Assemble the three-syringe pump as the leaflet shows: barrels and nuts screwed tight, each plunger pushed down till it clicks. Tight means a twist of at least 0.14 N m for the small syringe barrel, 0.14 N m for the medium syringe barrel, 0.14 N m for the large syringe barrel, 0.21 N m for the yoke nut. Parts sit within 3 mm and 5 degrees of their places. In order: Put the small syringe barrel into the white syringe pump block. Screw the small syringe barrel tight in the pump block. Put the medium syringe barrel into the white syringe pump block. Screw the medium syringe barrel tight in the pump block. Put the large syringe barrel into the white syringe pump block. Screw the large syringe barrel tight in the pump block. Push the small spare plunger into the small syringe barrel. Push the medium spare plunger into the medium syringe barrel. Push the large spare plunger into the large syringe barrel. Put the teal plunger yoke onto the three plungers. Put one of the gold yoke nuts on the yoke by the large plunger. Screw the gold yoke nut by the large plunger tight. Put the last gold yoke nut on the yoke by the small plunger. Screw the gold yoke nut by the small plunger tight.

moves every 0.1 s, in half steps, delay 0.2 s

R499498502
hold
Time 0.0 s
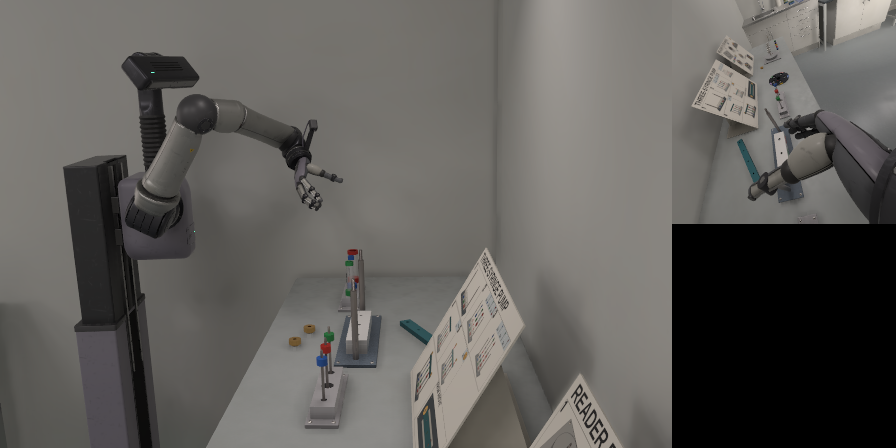C512 R494563654582550470449536422080t513490603i518589604m503590605r489590602e423515635

Ri501500500r500491501
Rm501500500r500464495
Ri502500500m502500500r502446473
Rr502457456
Rr502480460
hold
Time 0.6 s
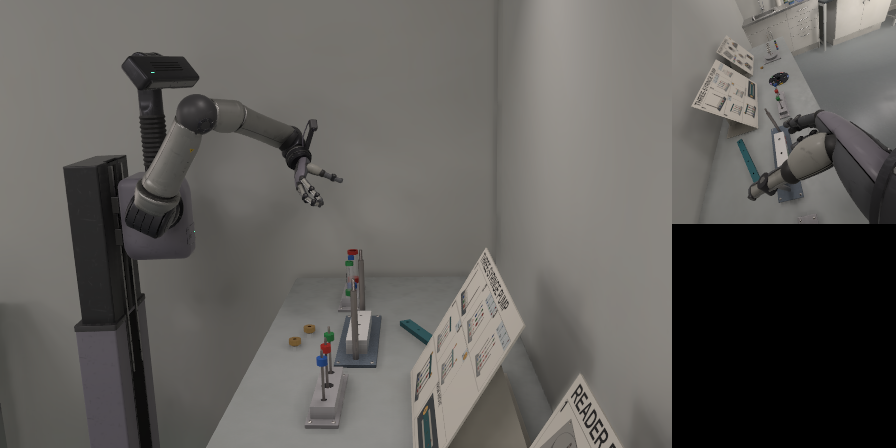C512 R494563654582550470449536422080t513490603i519589604m504590605r489553596e423515635

hold
Rr500500498
R499494502
R500480503e500482500
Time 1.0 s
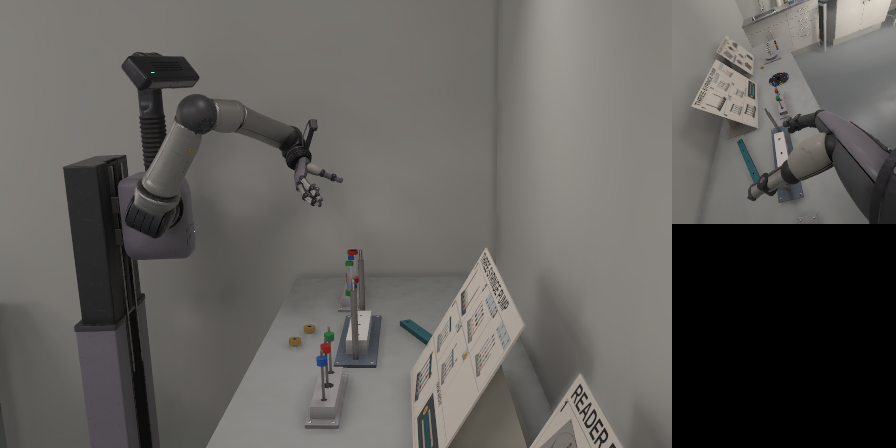C512 R494563654582550470449536422080t513489603i520589604m505590605r491533556e423515635

R500460503e500464500
R499444502e499448502
R497438503e497444500
R499440502e497444500
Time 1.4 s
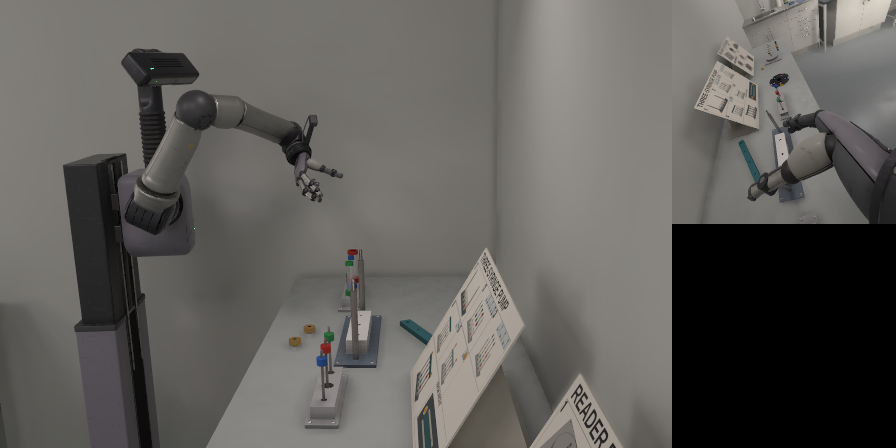C512 R494559654582550470449536422080t513489603i520589604m505590605r491533556e423513635

R499452502e503448500
R499470502e504462501
hold
hold
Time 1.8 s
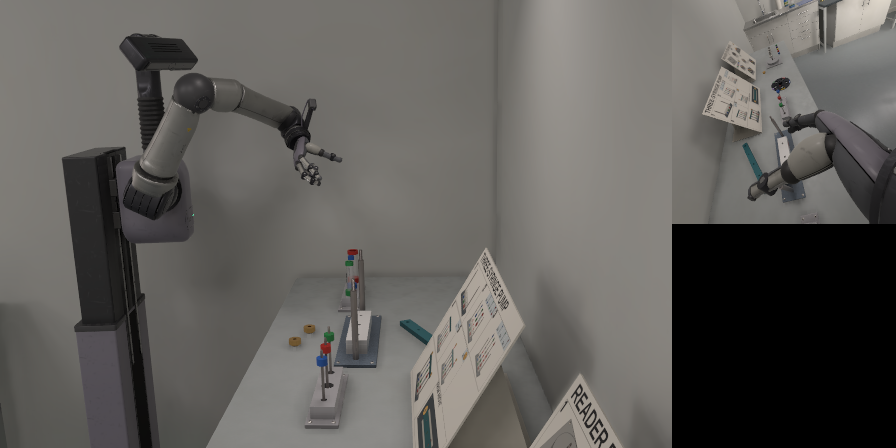C512 R494550654582549470449536422080t513489603i520589604m505590605r491533556e422503635

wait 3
R502502501500498500500
R504512501499494502500e509508492
R507526501496490505500e516516485
R510540501495484506500e525524477
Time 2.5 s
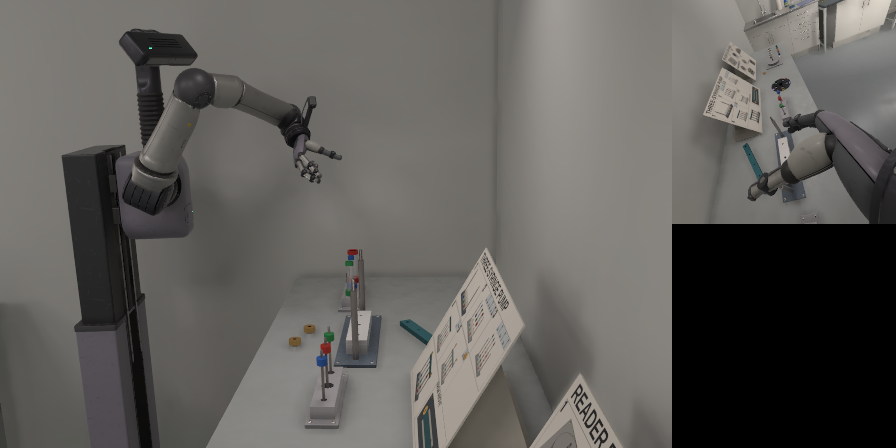C512 R494549654582550470450536422080t513489603i520589604m505590605r491533556e423501635

R514552502495478506500e530532468
R516566503495472509500e534542461
R515578505495466509500e538554453
R518582516498458506500e537562448
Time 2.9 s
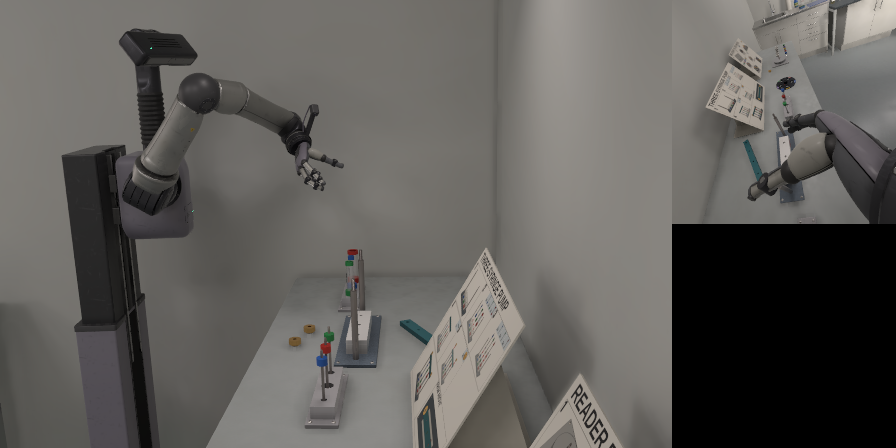C512 R496555654582551476455533417080t513489603i520589604m505590605r491533556e426504632

R537564543510444495500e533562447
R555536577522430484500e525560447
R566506604528418474500e516558448
R560480620529408467500e510562445
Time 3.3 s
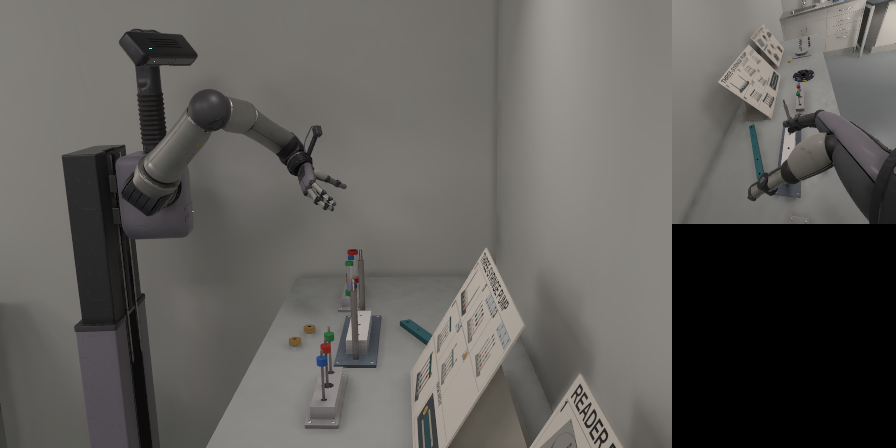C512 R500568657584554494474531408080t513489603i520589604m505590605r491533556e433514624

R546458627525402458500e506566441
R529438626522398450500e501570440
R511434618514400444500e500572445
R494444608509402441500e501572453
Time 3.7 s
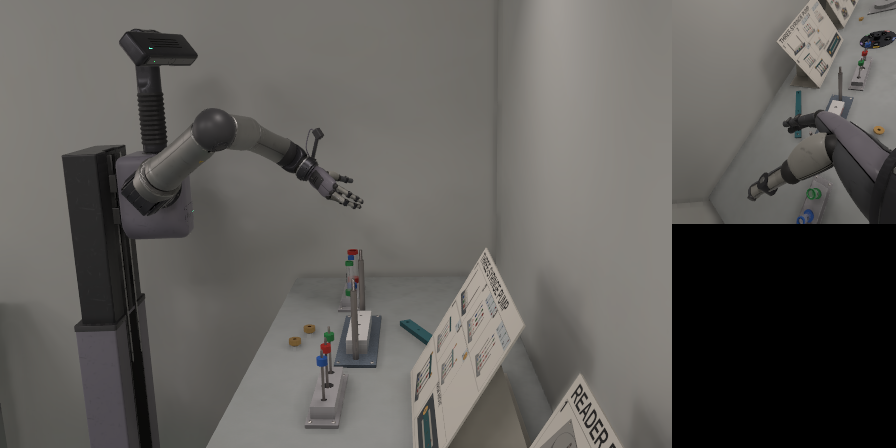C512 R510567676582537544525545414080t513489603i520589604m505590605r491533556e435524615

R476462598499406441500e503574463
R458482588490408441500e502574467
R440504575483410440500
R422526560474412441500
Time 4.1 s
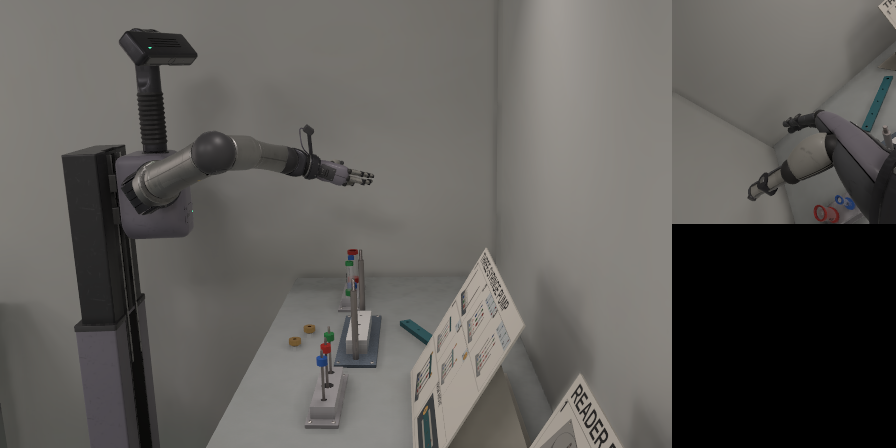C512 R510557696553511584578532447080t513489603i520589604m505590605r491533556e436535607

R410542543464414440500
R400524527463422436500
R400502511463432433500
R405492497461442432500
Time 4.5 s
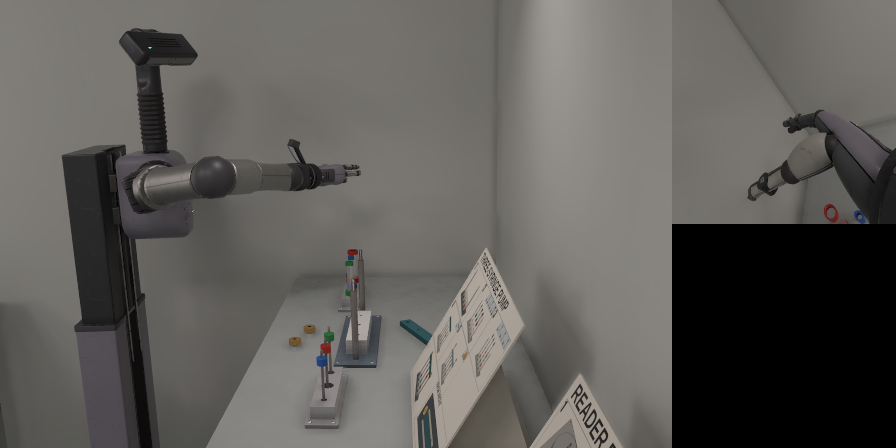C512 R498560708509513599600498491080t513489603i520589604m505590605r491533556e435547602

R417500483455452432500e463526466
R433516471448462434500e465524473
R456534456440474438500e462528470
R478544446436484442500e466522476
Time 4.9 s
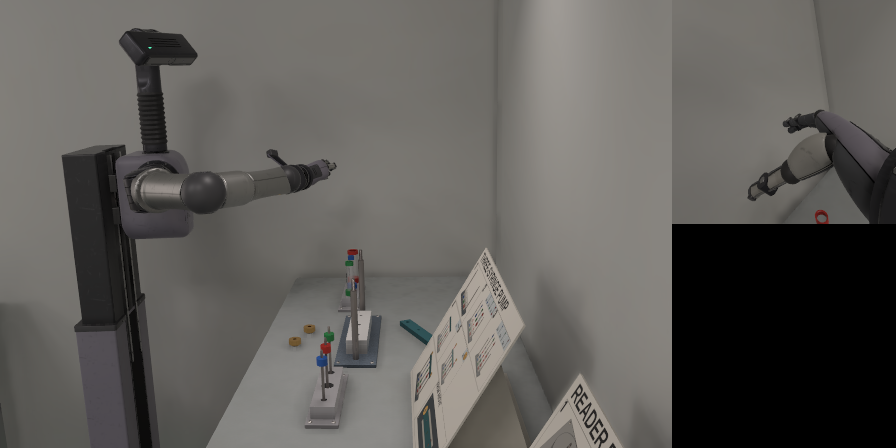C512 R481561708484537592588463530080t513489603i520589604m505590605r491533556e430553597

R498548435434494445500e464518474
R512546428435502449500e466512478
R526540422437510454500e467508480
R534532415439516458500e469508481
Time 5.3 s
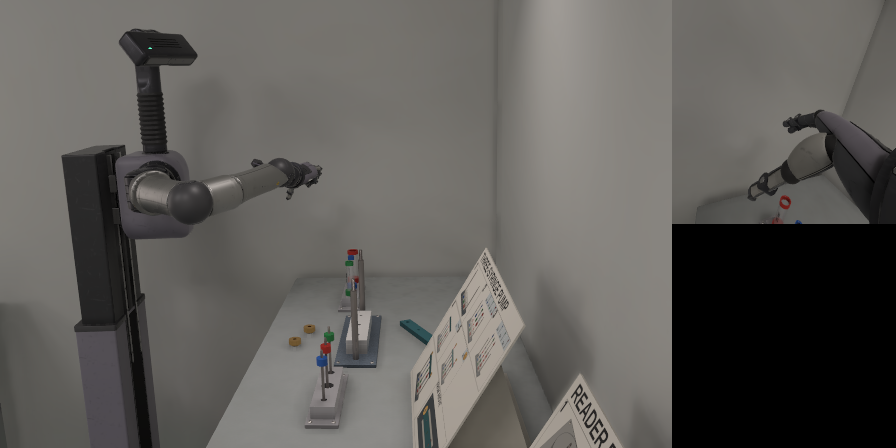C512 R476568699492570571568452555080t513489603i520589604m505590605r491533556e424557593

R539524412443520462500e472506484
R541514413448524465500e473506485
R538506416455524469500e475504486
R534500424460524473500e478502489
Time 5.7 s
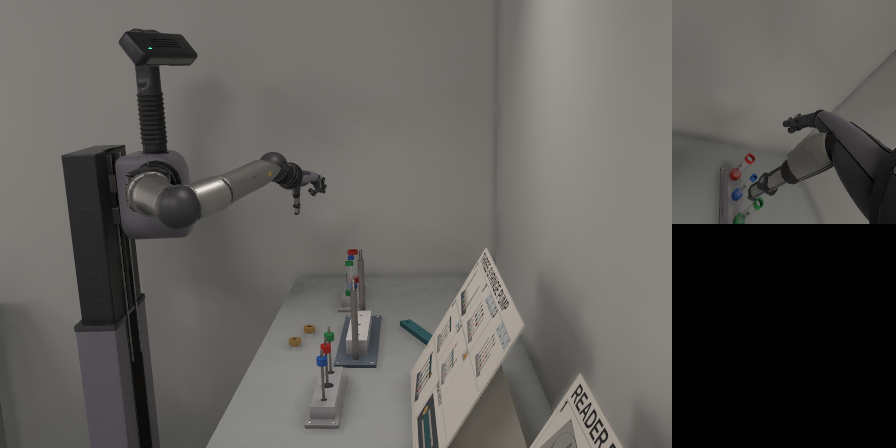C512 R481575684516589543561457567080t513489603i520589604m505590605r491533556e418558590

R529496433466522478500
R524494444473520482500
R518492458479516485500
R512494471485510490500
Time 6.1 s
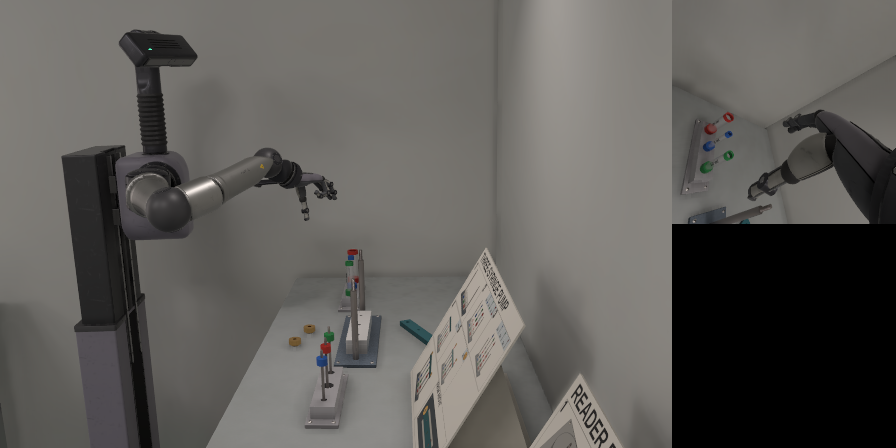C512 R488576669535592517564463568080t513489603i520589604m505590605r491533556e414559588

R506496484491506495500
R501498493
R500498500498502499500
hold
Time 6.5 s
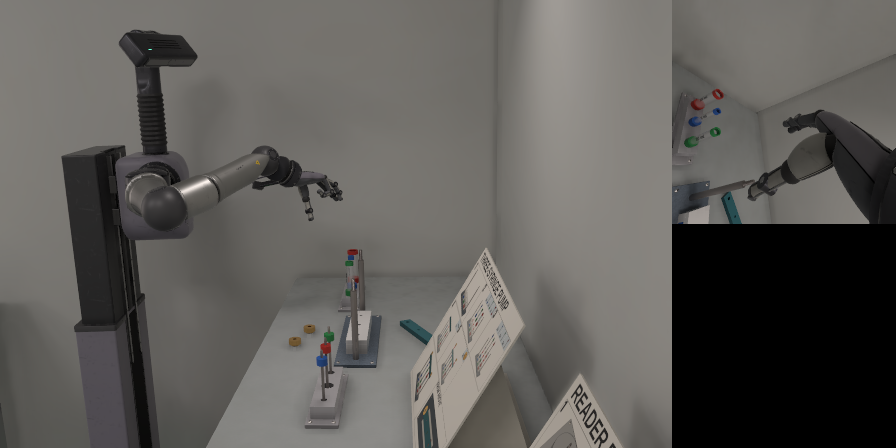C512 R491575663542591505566466566080t513489603i520589604m505590605r491533556e413558587

hold
hold
R499500502
hold
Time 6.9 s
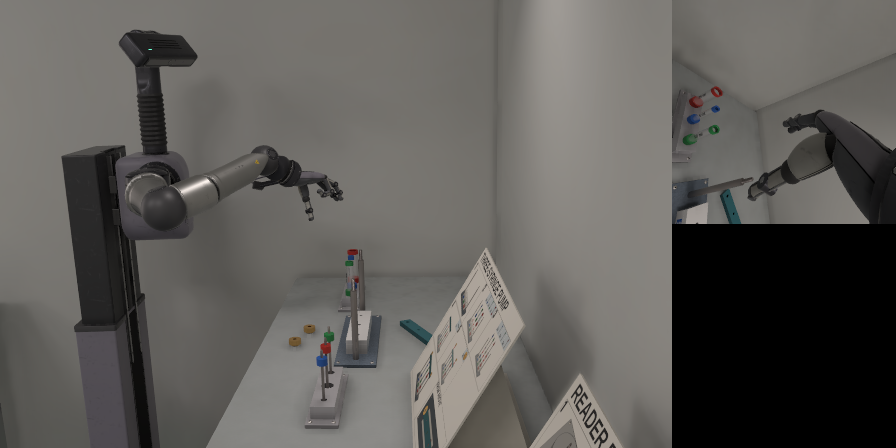C512 R491575662542590504567466566080t513489603i520589604m505590605r491533556e412558587

B500499503
Re501504498 B501493513
B502486529
B503478545
B504472557
B505468565
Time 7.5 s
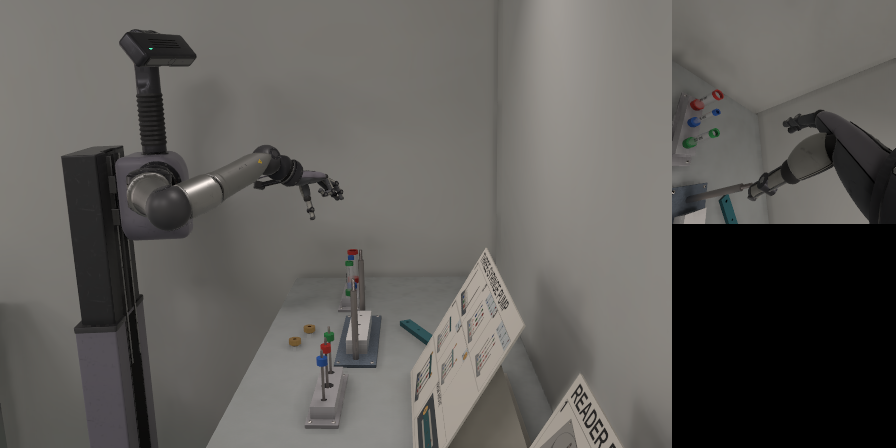C512 R492575665542590506564466569080t513489603i520589604m505590605r491533556e417558586

B506466569
B506466570
B506469566
B505473558
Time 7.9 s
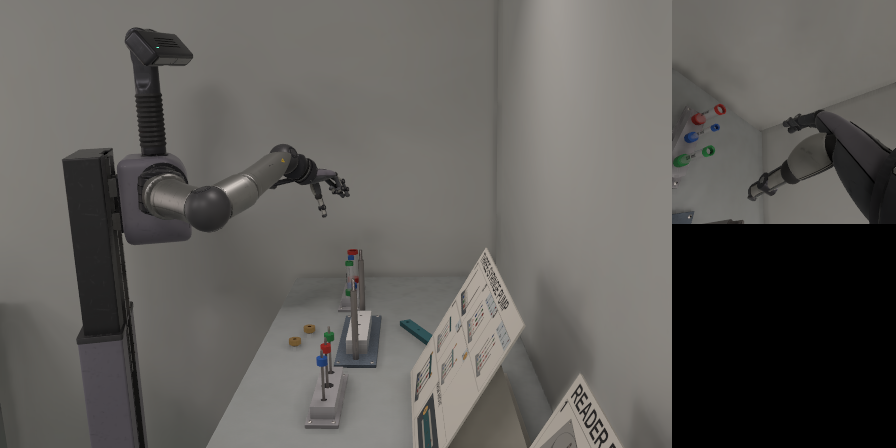C512 R497575674540590514550466579080t513489603i520589604m505590605r491533556e438559583

B504478546
B502484532
B501492516
hold
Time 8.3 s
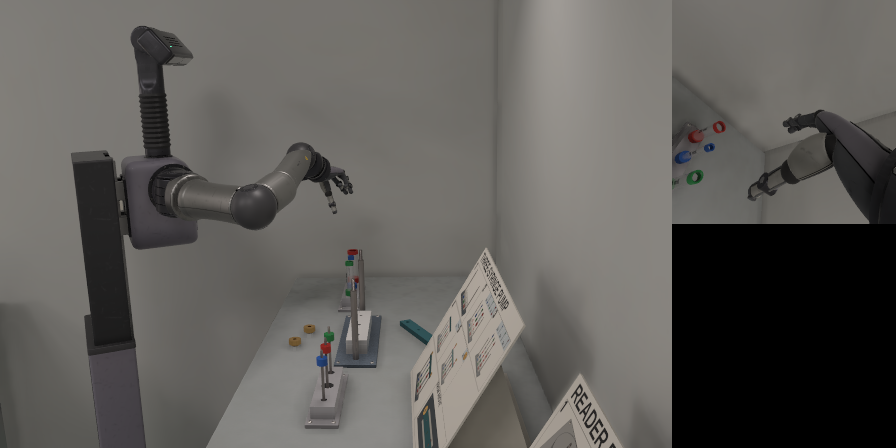C512 R501575685537591521535466587080t513489603i520589604m505590605r491533556e459559585

hold
hold
hold
hold
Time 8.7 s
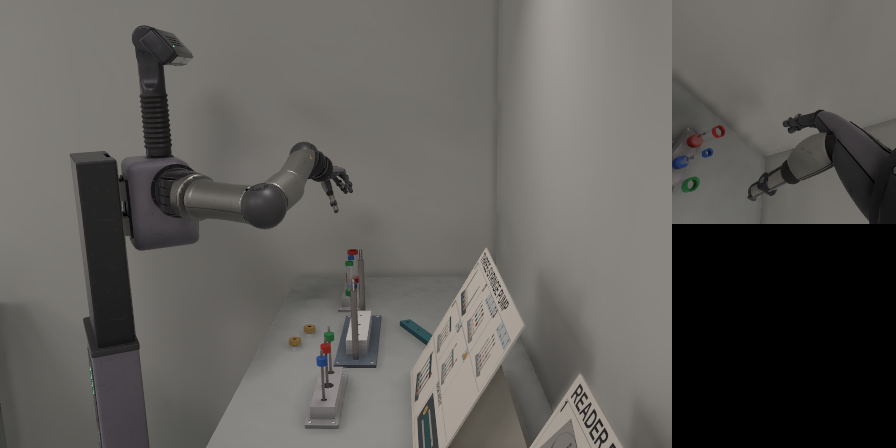C512 R501575687537590522533466588080t513489603i520589604m505590605r491533556e462558586

hold
hold
R500506506496498505500t500502501i500497501m500498500
R502516510492498512500t500510501i500487501m500490500
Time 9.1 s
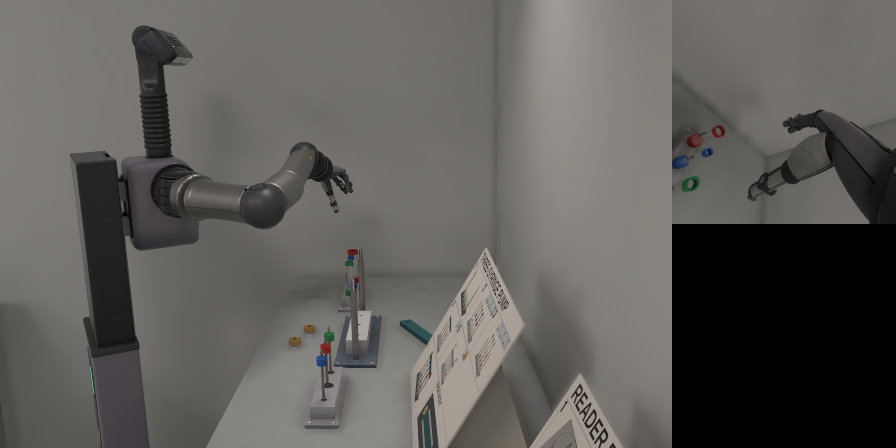C512 R501575687537590522533466588080t513489603i520589604m505590605r491533556e462559586

R505530515486496519500t500511501i500486501m500488500
R509538521482494527500t500513500i500489500m500488500
R512546523478492531500t500512500i500490500m500488500
R510548525478490534500t500513500i500489500m500488500
